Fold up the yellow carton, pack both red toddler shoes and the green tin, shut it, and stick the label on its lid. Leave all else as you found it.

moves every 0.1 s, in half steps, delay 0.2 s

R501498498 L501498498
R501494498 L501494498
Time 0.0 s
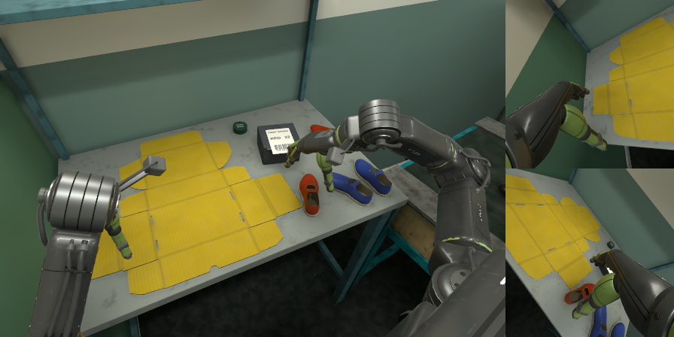C545 R535626369500600500428500569096t515488623i521606624m504606625r487607622l472604602e616618362 L436617324500600501572501431096t515512623i521394624m504394625r487393622l472396602e438622253

R500482496e500486500 L500482496e500486500
R500468496e500468500 L500468496e500470500
R499456497e500460500 L499456497e500458500
R501446498e495456502 L501448498e501450503
R501448498e495456502 L501448498e501452503
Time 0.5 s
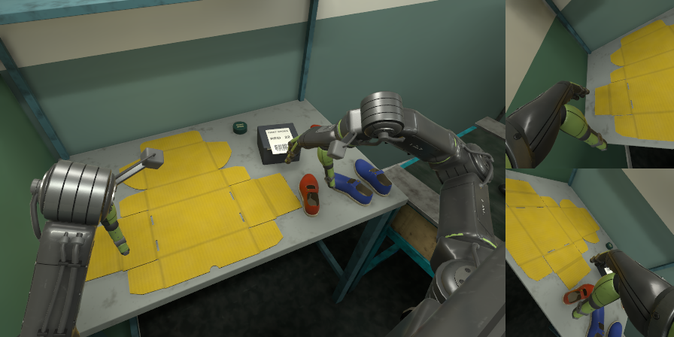C545 R535622369500600500428500569096t515488623i521606624m504606625r487607622l472604602e616615362 L436613324500600500572501431096t515512623i521394624m504394625r487393622l472396602e438618253

R501454496e497460501 L501454496e501458503
R500462496e500466500 L500464496e500466500
R499464497e500466500 L499466497e500468500
R499466497e500468500 L499468497e500468500
R501466498e503468499 L501468496e500470500
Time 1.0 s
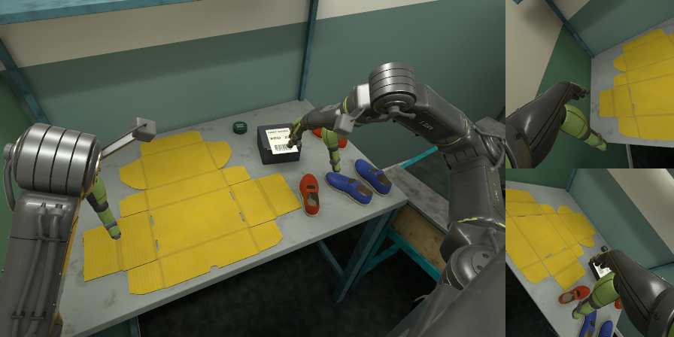C545 R535609369500600500428500569096t515488623i521606624m504606625r487607622l472604602e615603363 L436600324500600500572501431096t515512623i521394624m504394625r487393622l472396602e438606253

R501468496e503468499 L501466496e503468499
R501460496e500464500 L499460497e500462500
R499458497e500460500 L499458497e500462500
R499462497e500464500 L500462496e500464500
R501472496e505470498 L501472496e501472498
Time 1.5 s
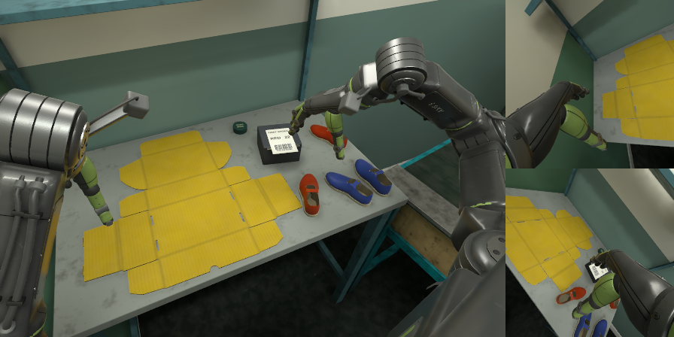C545 R535600369500600500428500569096t515488623i521606624m504606625r487607622l472604602e615594363 L436591324500600500572501431096t515512623i521394624m504394625r487393622l472396602e438597253

R501484496e508476495 Le499484497
hold
hold
hold
hold
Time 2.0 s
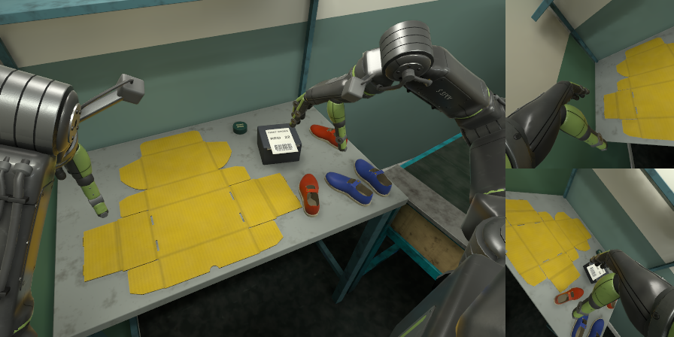C545 R535596369500600500428500569096t515488623i521606624m504606625r487607622l472604602e616587362 L436587324500600500572501431096t515512623i521394624m504394625r487393622l472396602e438591253

hold
R498498495
R489502489495500502500 L499496497
R478508479484500507500
R469512469475498510500
R459514456465500512500
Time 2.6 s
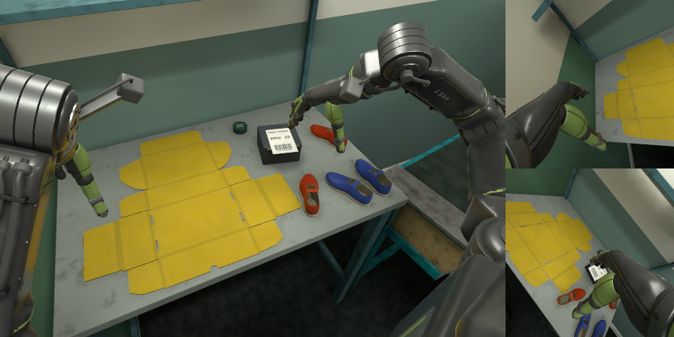C545 R533596368499600497428501569096t515488623i521606624m504606625r487607622l472604602e615587362 L436587324500600500572501431096t515512623i521394624m504394625r487393622l472396602e438591253

R449516444456502513500e479508509
R442516433446504513500e479508509
R436512422433506513500e472516511
R433506414421510510500e463524512
R432496409412514507500e464526510
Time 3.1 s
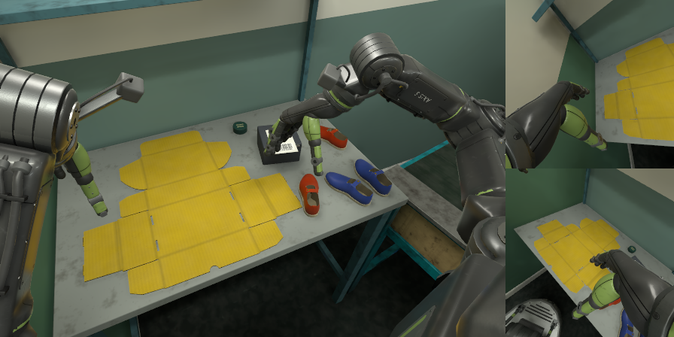C545 R519601352486589457428521566096t515488623i521606624m504606625r487607622l472604602e610589364 L436587324500600500572501431096t515512623i521394624m504394625r487393622l472396602e438591253

R432486409401520500500e465530508 L501498496
R430474415391524492500e457532507
R427464427383528481500e453538505
R423458444374530471500e450540502
R418456468371530461500e455540500
